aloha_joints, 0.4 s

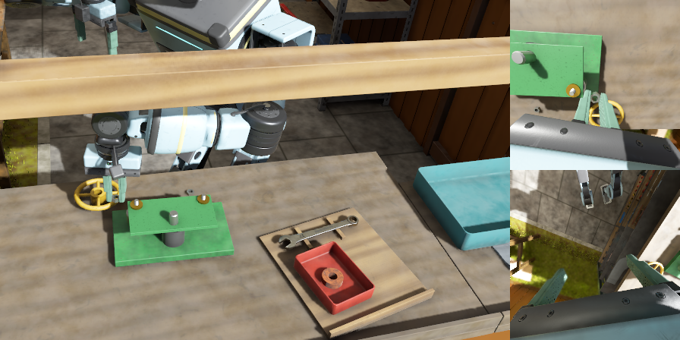R joints 125 28 -59 120 -65 116 -80, 347 -112 1124, 0 0 -100, 0 100 0, 110. L joints 119 36 -82 80 -91 98 86, 593 233 982, 1 0 -100, 66 -75 1, 16. Torso joints 399. Base. Camera 1189 995 1848, -64 -44 -63, -62 78 10
[2.078, 0.624, -1.436, 1.393, -1.581, 1.717, 1.494, 0.15, 2.181, 0.485, -1.027, 2.088, -1.129, 2.016, -1.402, 1.00, 0.399, 0.000, 0.000, 0.000]

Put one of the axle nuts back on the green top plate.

[2.072, 0.735, -1.410, 1.541, -1.563, 1.745, 2.277, 0.00, 2.181, 0.484, -1.027, 2.087, -1.129, 2.017, -1.403, 1.00, 0.399, 0.000, 0.000, 0.000]
